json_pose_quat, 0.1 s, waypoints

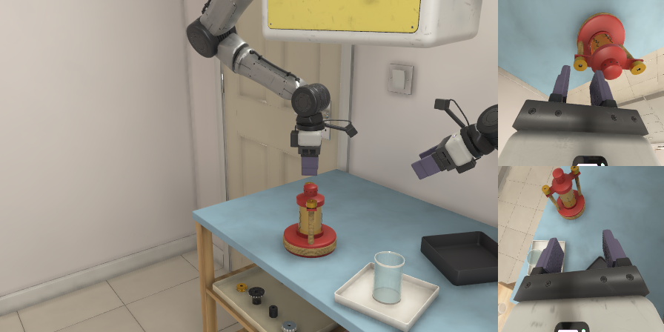R 278 -4 239, -17 80 -58, 98 21 0, 66. L 214 261 189, 0 0 -100, -84 -54 0, 35. Base. Camera -713 -417 598, 68 65 -33, 69 -73 -3
{"right": {"position": [0.278, -0.004, 0.239], "rotation": [0.358, -0.556, -0.692, -0.288], "gripper": 0.066}, "left": {"position": [0.214, 0.261, 0.189], "rotation": [0.000, 0.877, -0.480, 0.002], "gripper": 0.035}, "base": [0.000, 0.000, 0.000]}

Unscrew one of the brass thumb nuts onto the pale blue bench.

{"right": {"position": [0.278, -0.005, 0.239], "rotation": [0.357, -0.557, -0.693, -0.288]}, "left": {"position": [0.214, 0.261, 0.184], "rotation": [-0.001, 0.880, -0.475, 0.002]}}
